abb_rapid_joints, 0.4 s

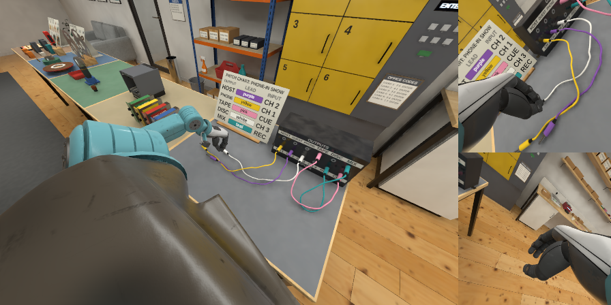R joints 107 90 -98 122 72 -63 36, 428 -402 1123, 0 0 -100, 100 0 0, 24, tips 15 27 124, 23 66 125, 7 67 125. L joints -33 47 34 121 51 -63 8, 325 471 948, -3 0 -100, -100 -7 3, 0, tips 16 -45 123, 23 -52 125, 6 -50 125. Torso joints 395. Base. Head 55 48. Camera 87 64 1449, 39 54 -75, 82 -58 0
T_ROB_R: MoveAbsJ [107.1,89.9,-98.4,122.0,71.7,-63.0,36.5], vmax, fine, tool0;
T_ROB_R: g_MoveTo 24.4;
T_ROB_R: Set_thumb [15.0,27.1,124.0];
T_ROB_R: Set_index [23.5,66.1,125.2];
T_ROB_R: Set_middle [6.7,66.9,125.1];
T_ROB_L: MoveAbsJ [-33.4,47.4,33.6,121.4,51.0,-62.6,8.4], vmax, fine, tool0;
T_ROB_L: g_MoveTo 0.0;
T_ROB_L: Set_thumb [15.6,-44.9,123.2];
T_ROB_L: Set_index [23.1,-52.0,125.0];
T_ROB_L: Set_middle [6.3,-49.7,124.7];
Set_torso [394.8];
Set_base [0.0,0.0,0.0];
Set_head [54.6,48.2];

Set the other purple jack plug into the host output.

T_ROB_R: g_MoveTo 24.7;
T_ROB_R: Set_thumb [15.0,27.2,124.0];
T_ROB_R: Set_index [23.5,66.4,124.9];
T_ROB_R: Set_middle [6.6,66.8,125.1];
T_ROB_L: MoveAbsJ [-33.3,40.6,33.0,118.9,41.3,-61.8,15.8], vmax, fine, tool0;
T_ROB_L: g_MoveTo 16.8;
T_ROB_L: Set_thumb [15.5,-30.8,123.9];
T_ROB_L: Set_index [24.3,-62.8,125.9];
T_ROB_L: Set_middle [5.9,-62.7,125.4];
Set_head [54.5,48.2];
